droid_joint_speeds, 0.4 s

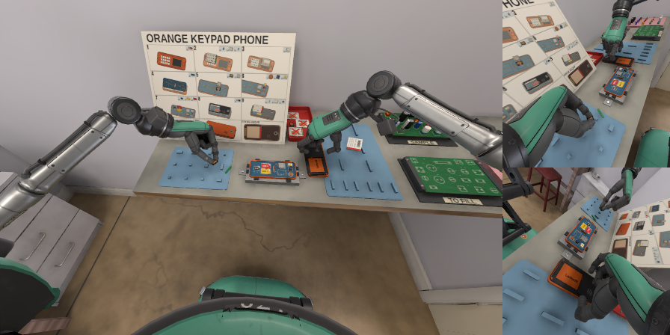R joints 69 47 -64 89 97 -75 -57, 505 -156 20, 0 -9 -100, -2 100 -9, 32, tips 16 15 108, 16 79 109, 6 44 74, -10 40 66, -22 39 59. L joints 29 54 -25 115 82 -66 6, 445 144 47, -24 -35 -90, -81 59 -1, 0, tips 15 -37 124, 17 -53 126, 6 -44 67, -10 -41 61, -21 -40 55. Torso joints 242. Base. Head 5 46. Camera 133 7 431, 59 6 -80, 8 -100 -1

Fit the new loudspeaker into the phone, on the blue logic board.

[0.00, 0.00, 0.00, 0.00, 0.00, 0.00, 0.00, 0.67, 0.000, 0.000, 0.000, 0.000, 0.000, 0.000, 0.000, 0.000, 0.000, 0.000, 0.000, 0.000, 0.000, 0.000, 0.000, 0.44, -0.49, -0.37, -0.31, 0.06, -0.36, -0.43, 1.00, 0.000, 0.000, 0.000, 0.000, 0.000, 0.000, 0.000, 0.000, 0.000, 0.000, 0.000, 0.000, 0.000, 0.000, 0.000, 0.000, 0.000, 0.000, 0.000, 0.00, 0.00]
